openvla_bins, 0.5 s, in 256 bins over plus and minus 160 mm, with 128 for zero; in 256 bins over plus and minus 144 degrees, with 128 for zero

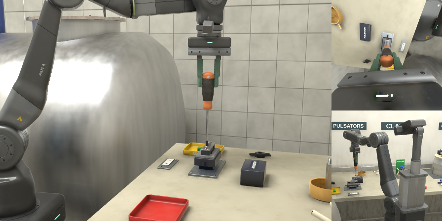R 114 -75 1052, 0 99 17, -100 -1 6, 31. Camera 367, 0 -98 -18

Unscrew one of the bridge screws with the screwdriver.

128 129 127 128 182 137 35
